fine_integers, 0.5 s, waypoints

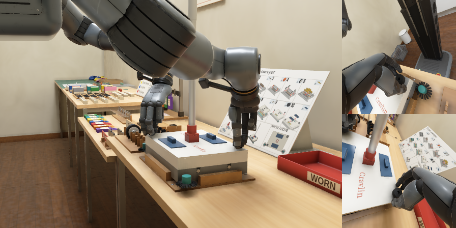R 547 -92 919, -1 -2 -100, 61 79 -2, 35, tips 17 21 123, 26 73 125, 6 73 124, -13 40 65. L 385 137 918, 0 0 -100, 59 81 0, 36, tips 17 -20 124, 26 -73 125, 6 -73 125, -13 -40 65. Base. Camera 83 -846 1130, 34 93 -16, 94 -35 0
54714,-9220,91935,-10164,-29694,267,3539,1655,2097,12347,2590,7298,12484,560,7274,12431,-1313,4012,6497,38508,13656,91816,9733,29846,11,3607,1683,-2045,12379,2591,-7317,12480,560,-7288,12462,-1315,-4038,6501,0,0,0

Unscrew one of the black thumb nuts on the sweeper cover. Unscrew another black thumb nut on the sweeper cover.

54617,-9059,92000,-17916,-25817,55,2087,1659,2560,12353,2486,6382,12492,560,6394,12434,-1326,4029,6623,38693,13642,91896,17525,26094,-98,2282,1683,-2343,12379,2494,-6469,12488,560,-6287,12464,-1331,-4045,6543,3,1,1
